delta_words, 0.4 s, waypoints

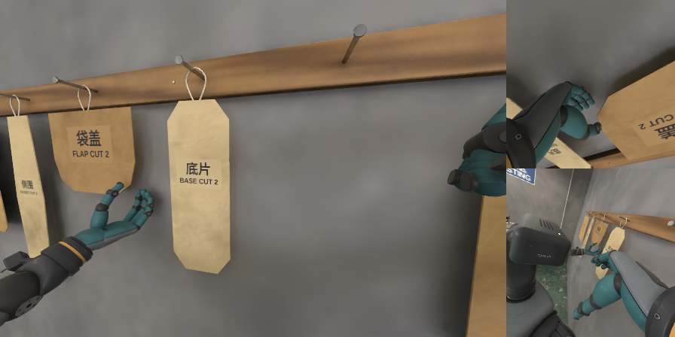R 143 32 30, -57 82 -1, -68 -46 57, 96, tips 15 -12 123, 21 106 124, 4 106 125, -13 107 122, -28 104 102. L -308 108 413, 16 -86 49, -33 -51 -79, 40, tips 15 -20 124, 21 -74 125, 4 -74 126, -12 -75 122, -28 -77 110. Camera 1447, 0 12 99, 100 0 0

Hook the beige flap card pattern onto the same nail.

R right 0 tipaway 0 L left 5 up 35 away 5 tipaway 8 ccw 3 tipright 2 close 18t500491500i499509500m500511500r500509500l500506500
